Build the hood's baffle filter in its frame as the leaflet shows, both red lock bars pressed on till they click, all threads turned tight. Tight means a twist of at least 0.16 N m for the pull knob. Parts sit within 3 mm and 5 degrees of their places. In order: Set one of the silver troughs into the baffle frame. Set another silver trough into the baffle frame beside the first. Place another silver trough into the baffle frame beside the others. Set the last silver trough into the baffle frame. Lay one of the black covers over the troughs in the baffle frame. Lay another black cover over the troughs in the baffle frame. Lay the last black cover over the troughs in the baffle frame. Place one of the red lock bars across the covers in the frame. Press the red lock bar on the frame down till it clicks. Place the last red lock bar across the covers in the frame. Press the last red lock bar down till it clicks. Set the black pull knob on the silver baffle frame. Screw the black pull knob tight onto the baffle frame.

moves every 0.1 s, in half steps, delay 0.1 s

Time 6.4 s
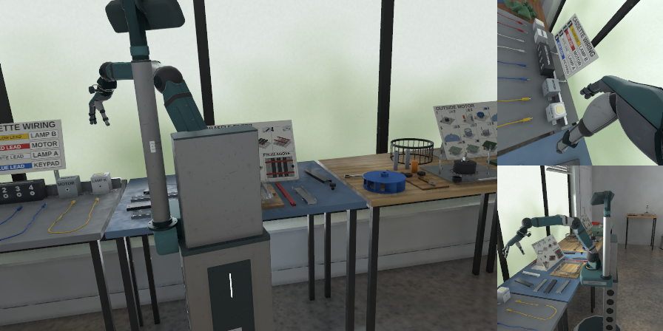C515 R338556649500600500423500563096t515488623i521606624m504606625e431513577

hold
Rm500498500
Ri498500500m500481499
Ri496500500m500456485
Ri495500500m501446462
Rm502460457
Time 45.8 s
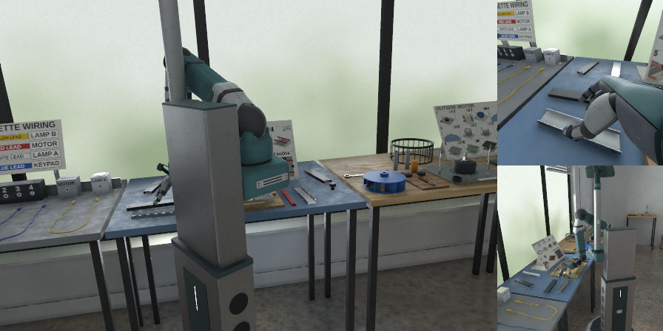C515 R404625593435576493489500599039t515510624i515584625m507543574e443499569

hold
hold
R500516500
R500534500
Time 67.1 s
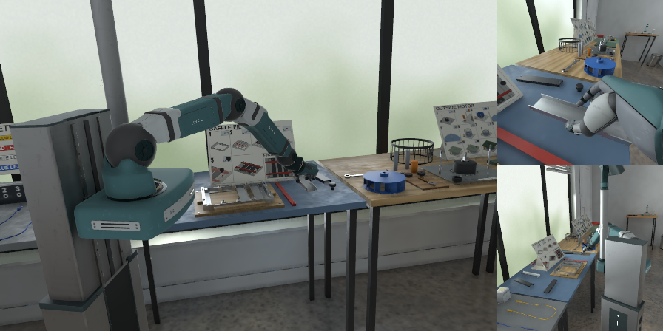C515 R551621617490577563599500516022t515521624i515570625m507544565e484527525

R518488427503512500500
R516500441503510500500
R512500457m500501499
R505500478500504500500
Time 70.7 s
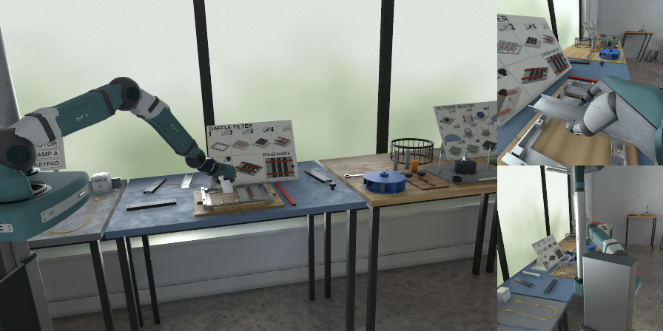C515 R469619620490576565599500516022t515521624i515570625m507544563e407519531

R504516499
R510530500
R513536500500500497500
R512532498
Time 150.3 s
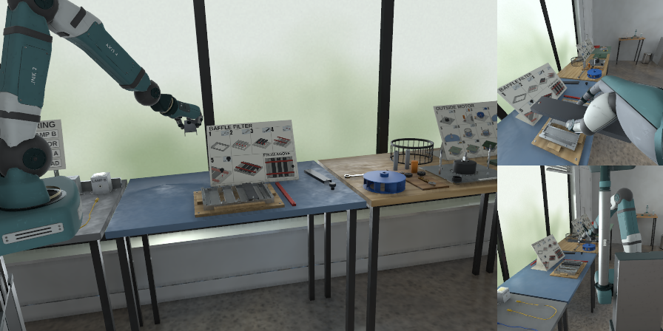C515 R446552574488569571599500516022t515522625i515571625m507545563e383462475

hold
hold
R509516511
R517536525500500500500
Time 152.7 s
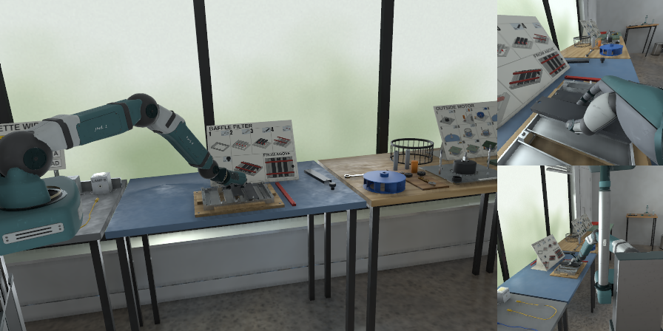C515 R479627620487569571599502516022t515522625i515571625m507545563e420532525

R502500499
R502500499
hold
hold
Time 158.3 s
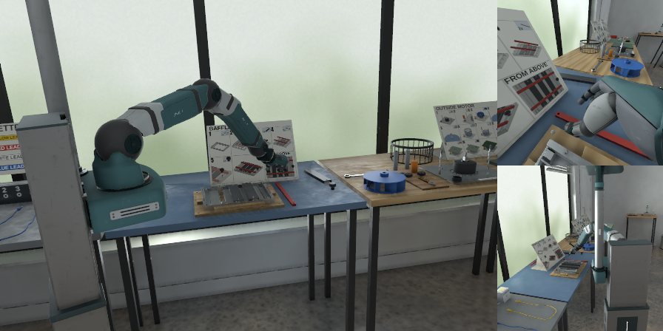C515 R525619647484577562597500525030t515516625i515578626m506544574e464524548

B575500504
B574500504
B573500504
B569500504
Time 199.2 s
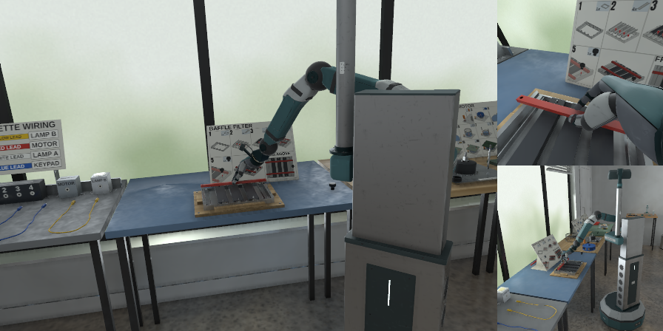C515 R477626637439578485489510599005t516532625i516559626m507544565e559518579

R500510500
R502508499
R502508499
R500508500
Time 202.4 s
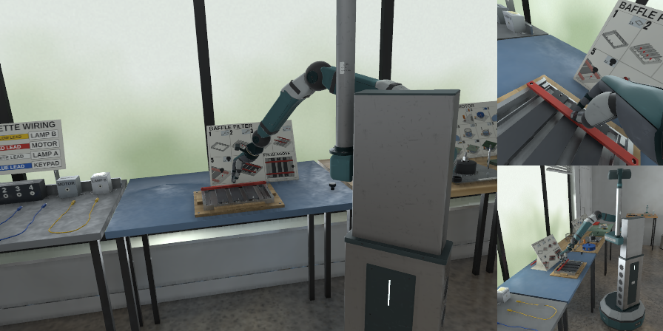C515 R476624637468593482461505592000t515539624i517554625m506543573e558518578

R496498498513472482500
R496498498515472483500
R496498498514472486500
R497500497513474487500
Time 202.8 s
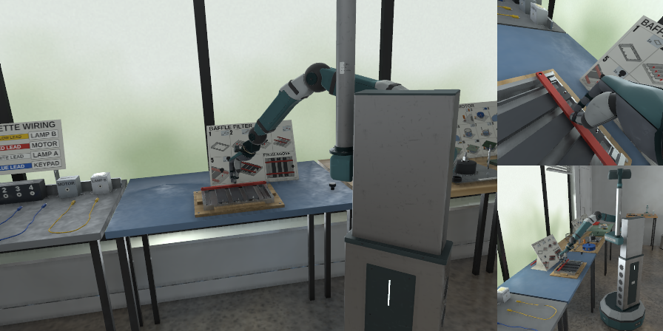C515 R476624637484598487444502583000t515537624i516556626m506543574e558519578

R497500497512478490500
R499500498509484492500
R499502498505490496500
R499506498
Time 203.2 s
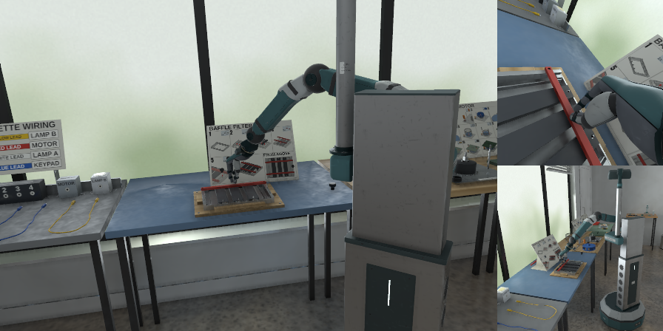C515 R476624637491599492433500574000t515537624i516556626m506543574e557519578

R500508500
R500506500500500500500
R500504500
hold
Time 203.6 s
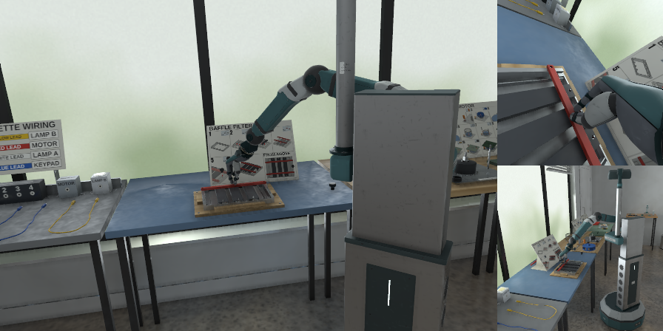C515 R476626637493599493432500573000t515537624i516556626m506543574e557520578

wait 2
R502502499
R502508499
R500514500
R500520497500500500500i500501500
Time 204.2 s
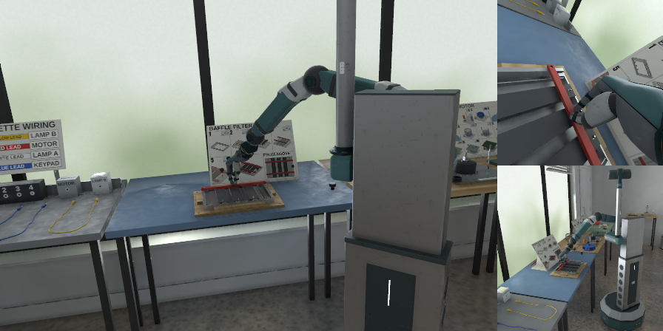C515 R476626637492599493432500573000t515537624i516556625m506543574e557521578

R500524497
R500530497
R499536496i500501500
R499538496t500504499i501496499m500500499
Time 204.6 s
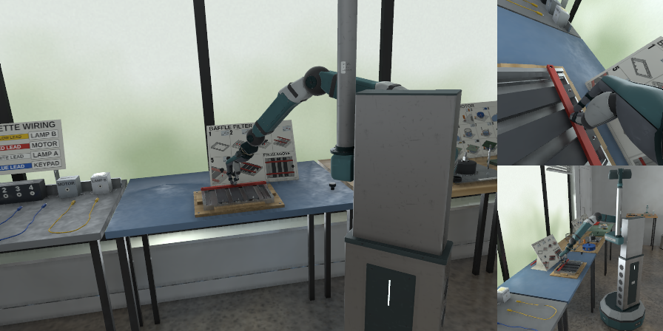C515 R476626637491599493432499573000t515537624i516556625m506544574e557522578

Rt501509497i502491497m500500497
Rt501512496i502488496
R499538498m500500497
Rm500500497
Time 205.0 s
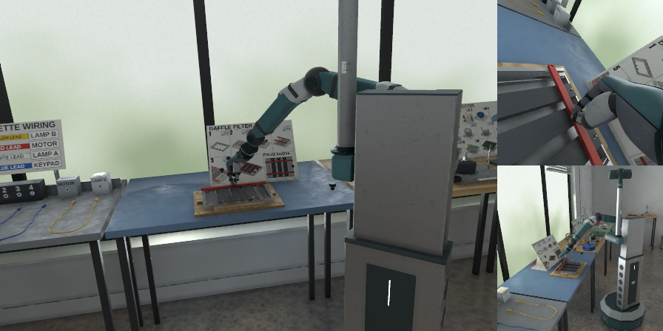C515 R476627636492599493432499573000t515539623i517550623m506544571e556522578

Rm500500497
R495504504t501507498i500497498
R496502501t501497501i499507501m500500502
R496488501t500485502i498518502m500500505
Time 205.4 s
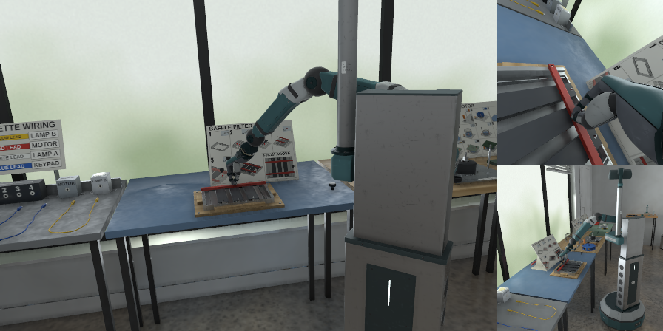C515 R476627636493599493432500573000t515540623i517550623m506544568e556522578

R502466493t500482502i498520502m500500505
R502450496497508505500t500484501i499516501m500500502
R506456498492518512500t500492500i500507500m500500501
R512464498488526514500t500497500
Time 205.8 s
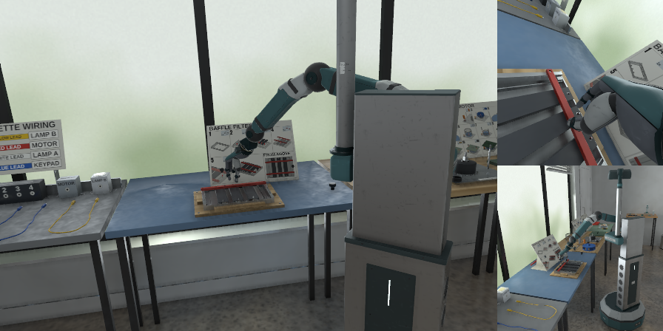C515 R476620636490599491435500576021t515522624i515572625m506544573e558515577

R512468496485528517500
R512468496487528518500
R512472496488528520500
R513472494489528522500
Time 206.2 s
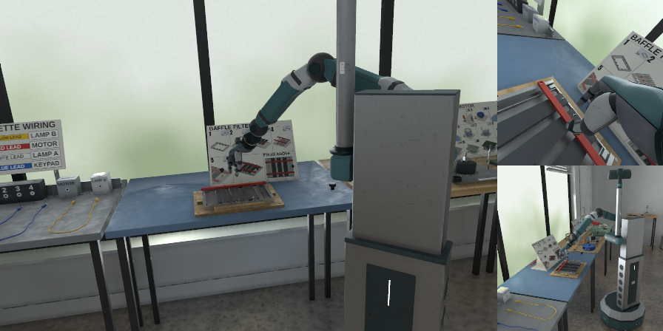C515 R477613635475596486451500587023t515521625i515572625m506544574e561508575

R513470494489526524500
R513468494489526524500
R515468493490524526500
R515468493491524528500
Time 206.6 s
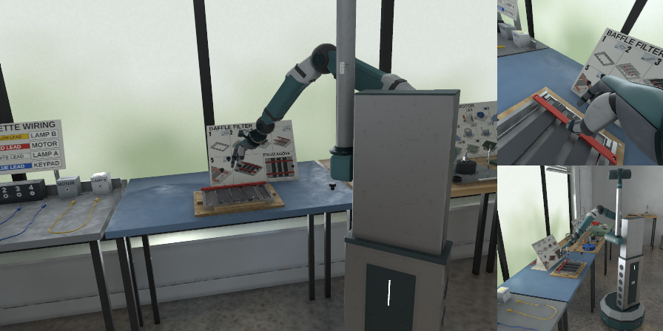C515 R479607634456589485469500595023t515521625i515572625m506544574e564501573

R514468492493522529500
R514468492494520528500
R514470492494518525500
R509474492495514522500
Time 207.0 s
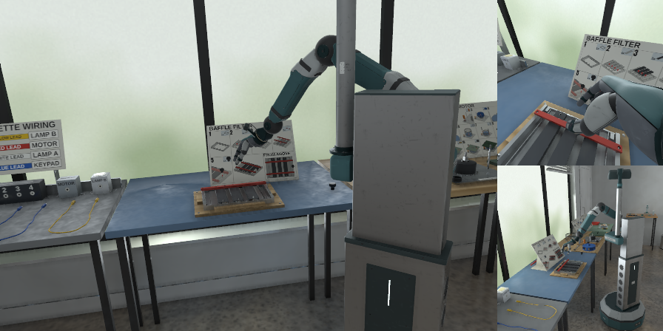C515 R482600633438578490483500599023t515521625i515572625m506544574e567495571

R508480494497510518500
R505488496499506511500
R502494499499502506500
hold
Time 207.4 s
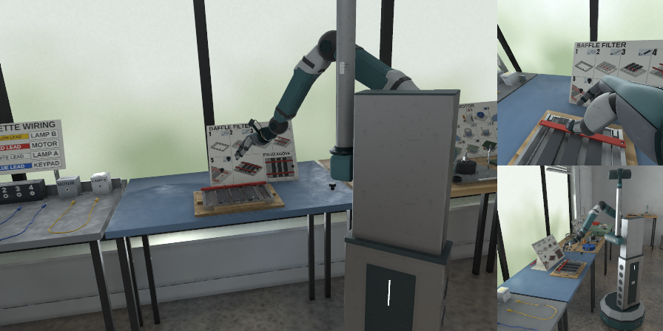C515 R483596632429570493490500599023t515521625i515572625m506544574e568494571

hold
hold
B500500498
B500500490
R502500499 B500500478
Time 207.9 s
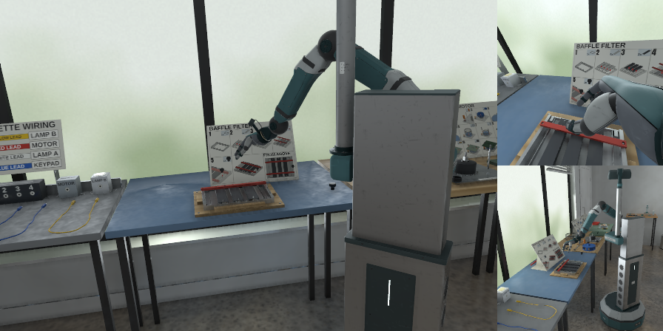C515 R483596632429570493490500600023t515521625i515572625m506544574e569494571

R503500500500500500500 B500500465
B500500455
R501500502 B500500445
R501500502 B500500436
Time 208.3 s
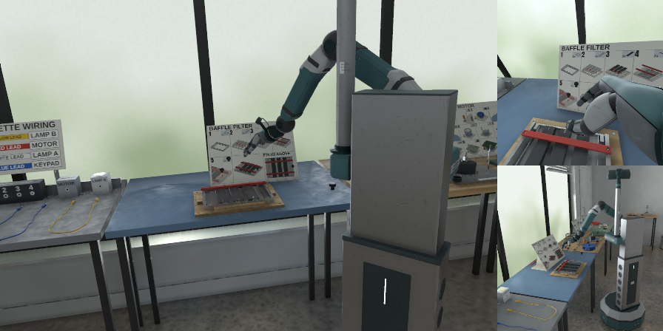C515 R494596643428570499499500600023t515521625i515572625m506544574e574494574

B500500429
R503500500 B500500424
B500500419
B500500417
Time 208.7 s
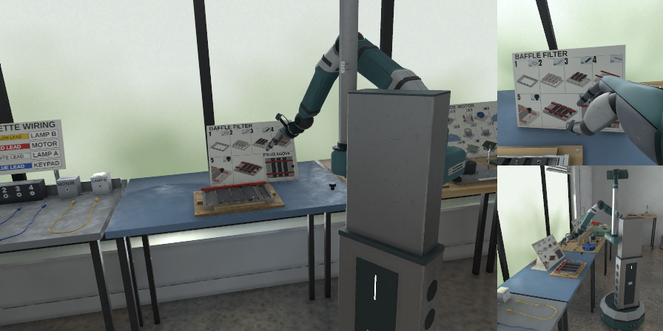C515 R526596666430570515521500598023t515521625i515572625m506544574e590494582

R503498500 B500500416
B500500418
B500500421
B500500426
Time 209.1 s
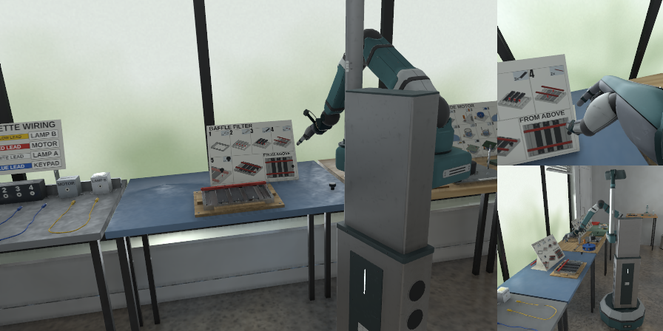C515 R564596682436570531544500590023t515521625i515572625m506544574e607493585

B500500432
R500500500 B500500440
R499500498 B500500450
B500500460
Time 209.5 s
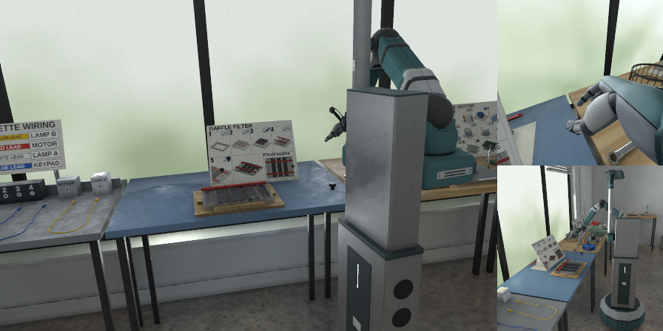C515 R596596688442570543560500580023t515521625i515572625m506544574e619494585

B500500471
R498500501 B500500483
R497500500 B502500494
B510500500
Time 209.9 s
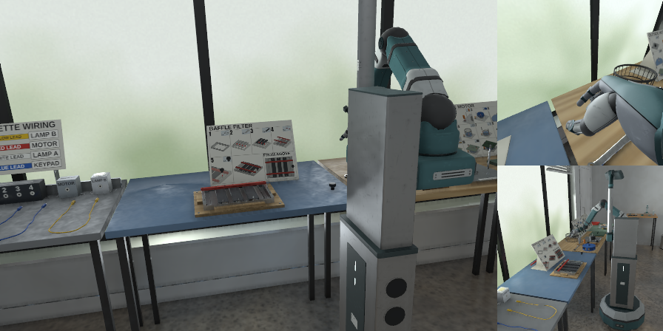C515 R609596689446570547565500576023t515521625i515572625m506544574e623494584

B523500501
B538500501
B550500500
B558500501
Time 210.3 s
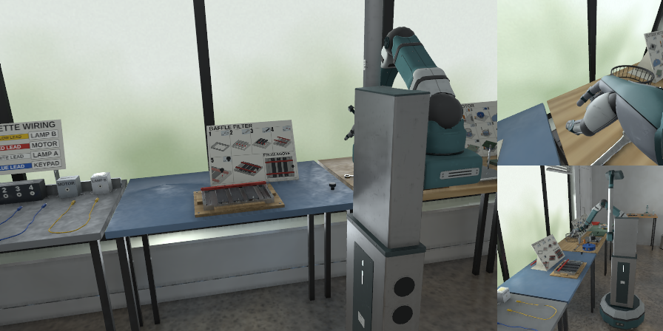C515 R619596690446570547565500576023t515521625i515572625m506544574e637494586

B563500500
B565500501
B564500500
B559500500
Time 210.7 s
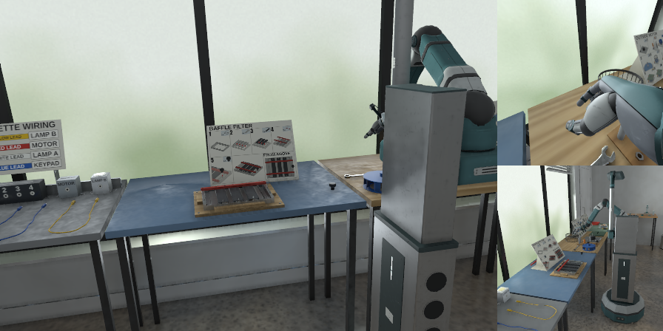C515 R641596694446570546565500576023t515521625i515572625m506544574e656494589

B551500500
B539500500
B525500500
B511500500
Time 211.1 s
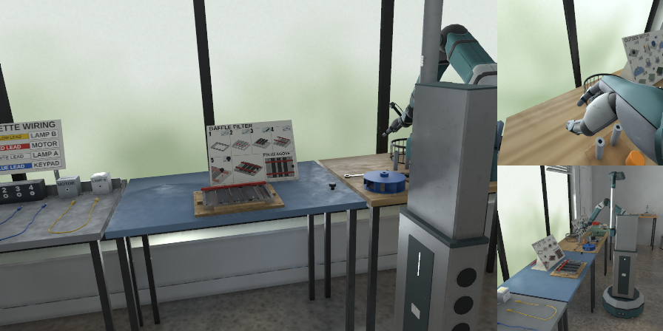C515 R663596697445570546565501576023t515521625i515572625m506544574e677494593

B503500503
B502500508
B505500515
B508500521
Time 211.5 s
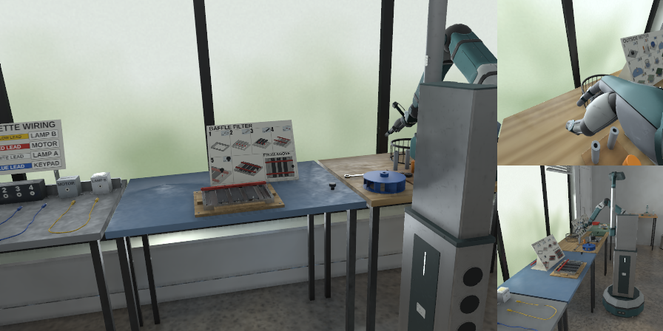C515 R663596697445570546564500577023t515521625i515572625m506544574e679494593

R500500500 B510500527
B512500532
R497500500 B514501538
B517501544
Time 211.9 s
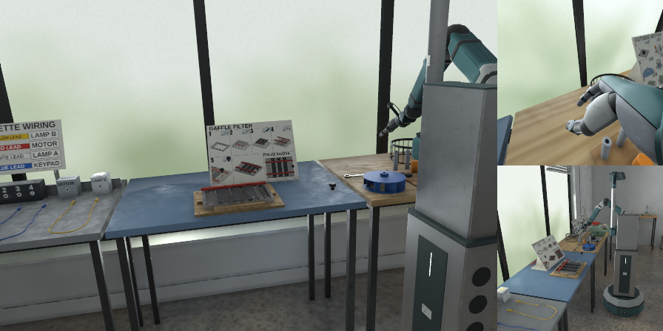C515 R655596697442570542559500581023t515521625i515572625m506544574e678494594

B519501549
B520501553
B522501559
R497498500 B524501564
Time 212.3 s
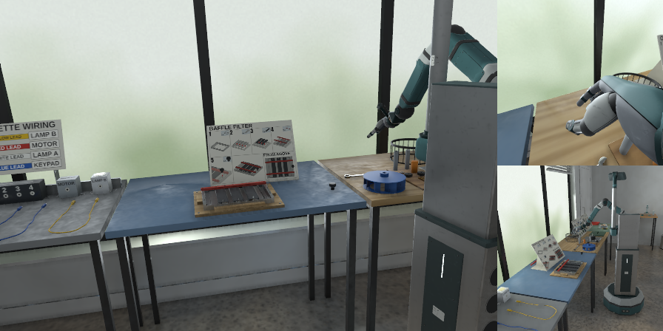C515 R639596695437570534547500588023t515521625i515572625m506544574e675494597

B526502568
B527502572
R499500498 B529502575
B530502577
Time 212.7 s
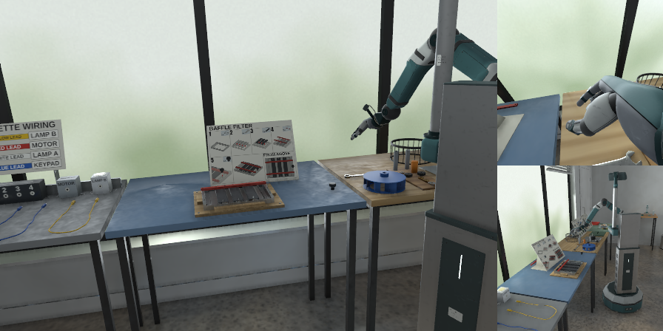C515 R613596688431570519527500596023t515521625i515572625m506544574e670494600

R502500499500500500500 B531502581
R500500500 B532503584
R499500498 B533503587
B533503588
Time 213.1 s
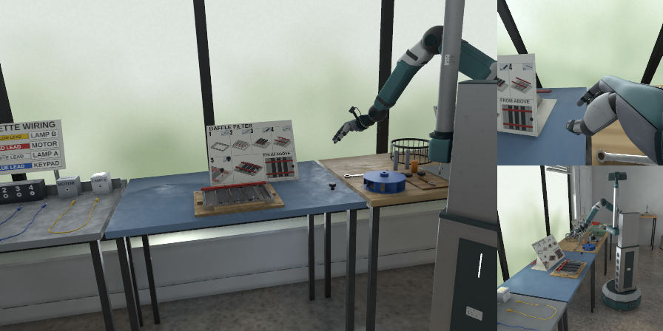C515 R588596673428570502503500600023t515521625i515572625m506544574e664494601

B533503587
B534503589
B535503590
B535503591
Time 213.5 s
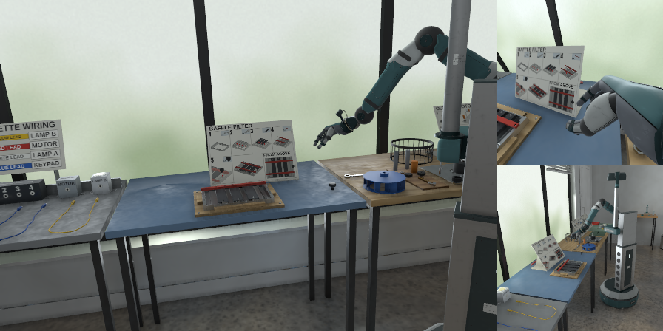C515 R566596652430570484478500598023t515521625i515572625m506544574e658494601

B534503591
B534503590
B534503588
B533503586
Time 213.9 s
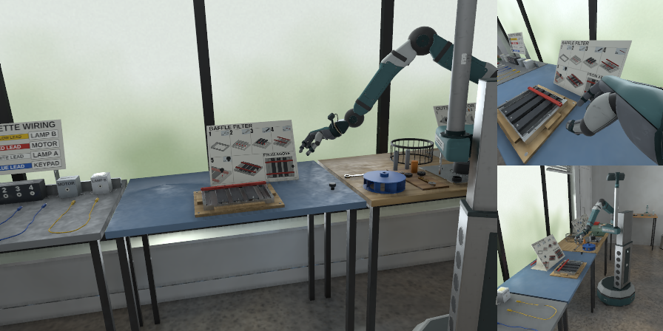C515 R550596625437570466453500588023t515521625i515572625m506544574e651494600

B532503585
B531503582
B531503580
B529503576
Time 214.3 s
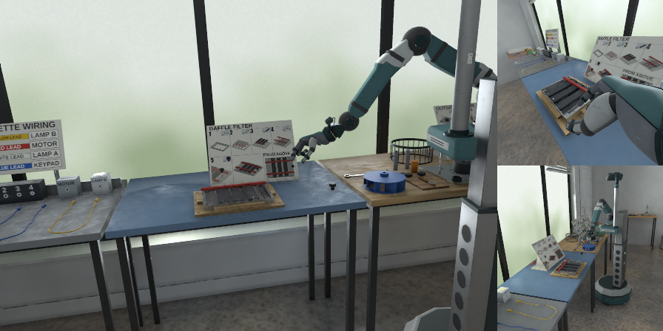C515 R542596600445570454436500576023t515521625i515572625m506544574e647494598

B528503572
B526503568
B525503564
B523502560
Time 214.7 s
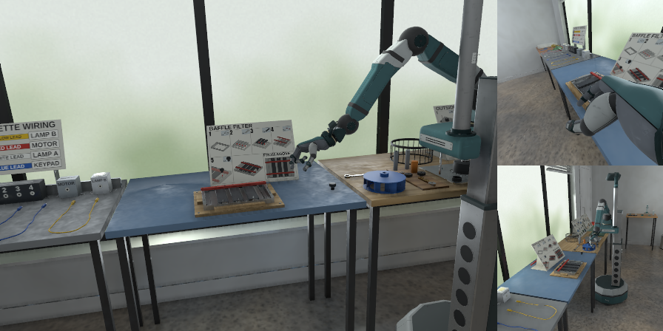C515 R540596571458570442419500559023t515521625i515572625m506544574e642494593

R500500500 B522502555
B520502551
R500500500 B517502546
B515502540
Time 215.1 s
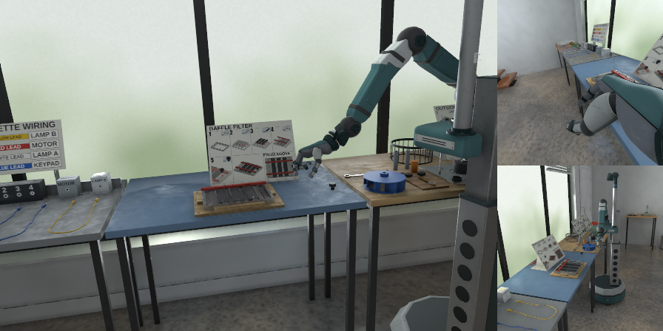C515 R542596552468570436411500545023t515521625i515572625m506544574e639494591

R501498502 B513502535
B511502530
B509502524
B507501518
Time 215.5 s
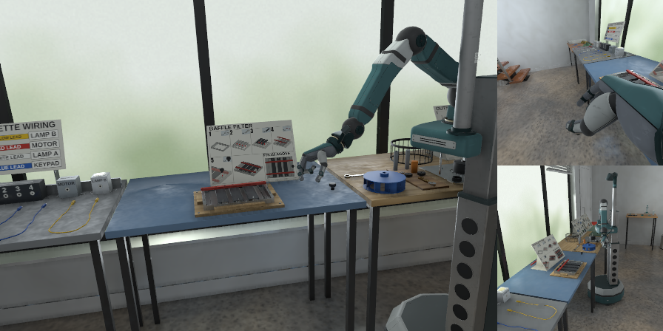C515 R545596541474570433407500537023t515521625i515572625m506544574e638494589

R500500500 B504501512
R500500503 B502501507
hold
hold
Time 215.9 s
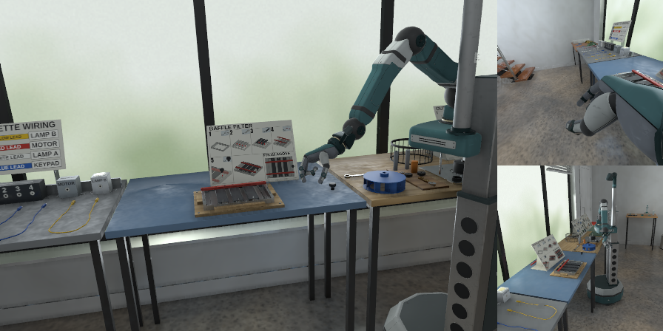C515 R545596539476570433406500534023t515521625i515572625m506544574e638494589

hold
R500502500 B500500500
R500510500e500512500
R500526500e500528500
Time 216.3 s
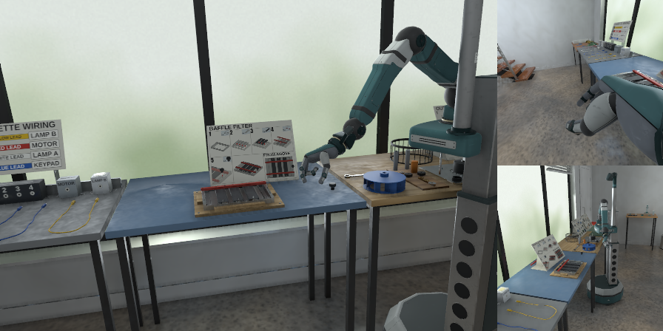C515 R545596538476570433406500534023t515521625i515572625m506544574e638494589

R501544502e500542500
R500554500e496550498
R500552500e496550498
R500546500e499546498
